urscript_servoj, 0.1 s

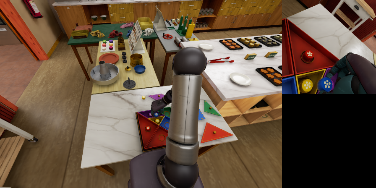R joints 13 45 -10 108 -130 -58 27, 424 -34 92, 1 0 -100, -4 100 0, 16, tips 15 24 125, 15 67 125, 7 43 68, -10 41 61, -22 40 55. Torso joints 723. Base. Camera 19 141 824, 64 -10 -76, -16 -99 0
servoj([0.2276, 0.7792, -0.1722, 1.8834, -2.2610, -1.0045, 0.4746])
rq_move(213)
set_thumb([0.015, 0.024, 0.125])
set_index([0.015, 0.067, 0.125])
set_middle([0.007, 0.043, 0.068])
set_ring([-0.010, 0.041, 0.061])
set_little([-0.022, 0.040, 0.055])
set_torso([0.723])
set_base([0.000, 0.000, 0.0000])

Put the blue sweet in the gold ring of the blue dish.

servoj([0.3319, 0.7735, -0.2319, 1.9309, -2.3126, -1.0444, 0.3512])
rq_move(252)
set_thumb([0.016, 0.031, 0.124])
set_index([0.016, 0.061, 0.124])
set_middle([0.007, 0.043, 0.069])
set_little([-0.021, 0.040, 0.055])
set_base([0.000, 0.000, -0.0001])
